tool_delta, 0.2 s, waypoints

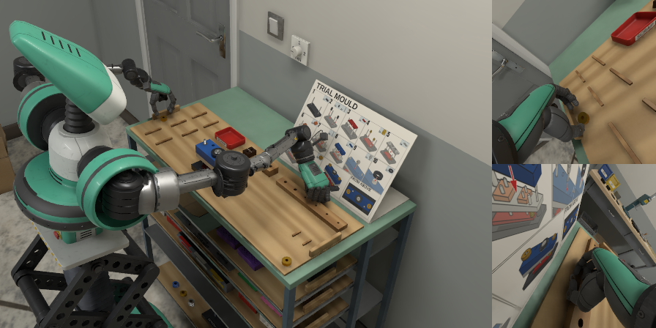R 223 1115 1264, -8 99 -7, 61 0 -79, 3, tips 17 33 106, 18 59 108, 7 43 67, -10 40 59, -21 40 53. L -311 1068 1728, 0 100 0, -85 0 -53, 37, tips 15 -21 124, 24 -73 125, 6 -73 125, -10 -40 66, -21 -39 59. Base. Camera 1121, 0 61 79, 100 0 0

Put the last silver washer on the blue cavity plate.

R498500485500500499497t501503498i501496498m500500499r500500500l500501499 L500500500500500500501t500500500i500500500m500500500r500500500l499500500
